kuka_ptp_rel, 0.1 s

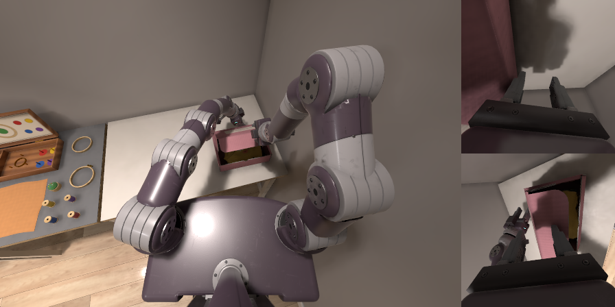R joints -10 12 31 124 -5 -22 -88, 442 -112 1019, 55 14 -82, -80 -19 -57, 52. L joints -17 85 11 33 34 33 -89, 643 -63 840, 26 -40 -88, 96 21 19, 50. Torso joints 791. Base. Head 0 62. Camera 7 -1 1647, 47 0 -88, 0 -100 0

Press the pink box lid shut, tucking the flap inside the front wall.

; hold
